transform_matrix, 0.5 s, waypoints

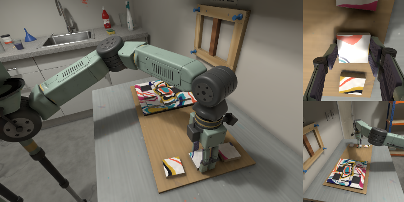R 724 -254 32, 0 0 -100, -3 -100 0, 53. Base. Camera 525 -485 459, 21 78 -60, 94 -32 -8
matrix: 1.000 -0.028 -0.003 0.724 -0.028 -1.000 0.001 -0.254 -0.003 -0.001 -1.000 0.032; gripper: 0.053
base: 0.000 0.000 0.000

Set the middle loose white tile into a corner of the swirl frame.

matrix: 0.998 -0.063 -0.004 0.726 -0.063 -0.998 0.001 -0.244 -0.004 -0.001 -1.000 0.056; gripper: 0.044
